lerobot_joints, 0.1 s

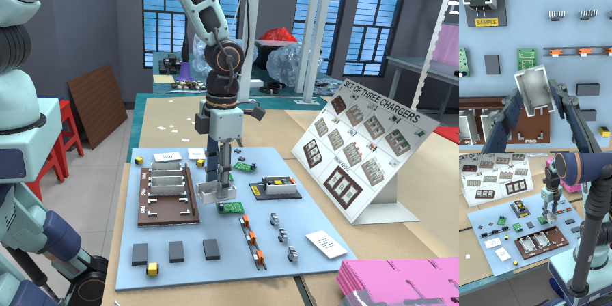R joints 14 32 9 119 -10 29 -9, 451 -42 97, 2 0 -100, 20 -98 0, 49. Torso joints 350. Base. Camera 290 -722 489, 24 88 -41, 97 -23 8
{"j1.pos": 13.8, "j2.pos": 31.6, "j3.pos": 9.4, "j4.pos": 119.2, "j5.pos": -9.7, "j6.pos": 28.9, "j7.pos": -9.2, "grip.pos": 36, "t1.pos": 349.8, "forward.pos": 0.0, "left.pos": 0.0, "turn_left.pos": 0.0}

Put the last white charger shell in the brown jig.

{"j1.pos": 10.9, "j2.pos": 26.6, "j3.pos": 6.7, "j4.pos": 130.0, "j5.pos": -7.4, "j6.pos": 23.7, "j7.pos": -1.1, "grip.pos": 32, "t1.pos": 349.8, "forward.pos": 0.0, "left.pos": -0.1, "turn_left.pos": 0.0}
